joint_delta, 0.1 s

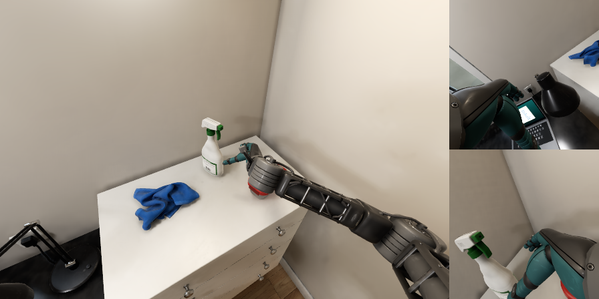R joints 37 53 -37 113 10 -75 130, 652 -324 370, 76 31 -57, 37 -93 -1, 96, tips 15 -8 124, 21 102 125, 4 104 125, -12 104 122. L joints -8 80 36 122 79 -86 25, 446 434 473, 0 0 -100, -100 0 0, 96, tips 15 12 123, 21 -106 124, 4 -106 125, -13 -107 122. Torso joints 496. Base. Head -30 41. Camera 233 -42 838, 65 -37 -66, -49 -87 0

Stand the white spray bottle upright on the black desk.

R525433466417453524499477t500519503i500489502m500492500r500495500 L499498500501498500500500 T501 E501500
